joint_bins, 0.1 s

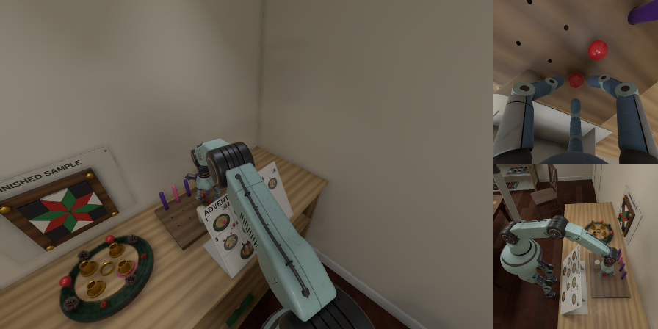R joints 16 59 59 2 56 71, 629 -183 83, 1 0 -100, 4 -100 0, 44, tips 0 -30 147, 26 15 146, -26 15 147. Torso joints 315. Base. Camera 30 148 782, 56 -57 -60, -71 -70 0

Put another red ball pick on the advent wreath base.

128 130 128 128 127 128 78 128 128 128 128 128 128 128 128 128 128 128 128 128
